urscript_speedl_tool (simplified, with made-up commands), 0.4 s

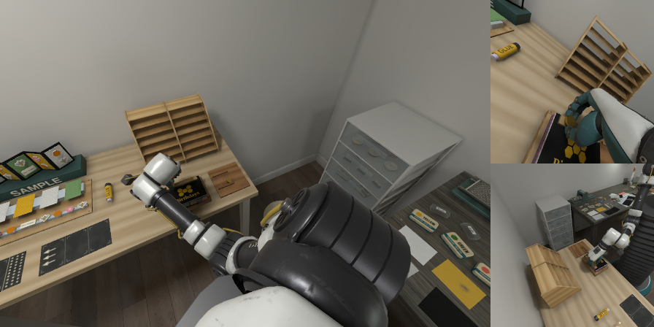R -284 633 464, 0 100 -1, -37 1 93, 15, tips 12 31 123, 24 61 125, 6 62 125, -9 40 61, -21 39 55. Base. Head -55 48. Camera 710, 0 74 67, 100 0 0

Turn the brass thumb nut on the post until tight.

speedl(in_tool([-0.002, 0.001, -0.002, -0.01, 0.01, 0.56]), a=5)
rq_move(255)
set_thumb([0.000, 0.000, 0.000])
set_index([0.000, 0.000, 0.000])
set_middle([0.000, 0.000, 0.000])
set_ring([-0.002, 0.002, -0.006])
set_little([-0.003, 0.003, -0.008])
set_base([0.000, 0.000, 0.000])
set_head([0.00, 0.00])
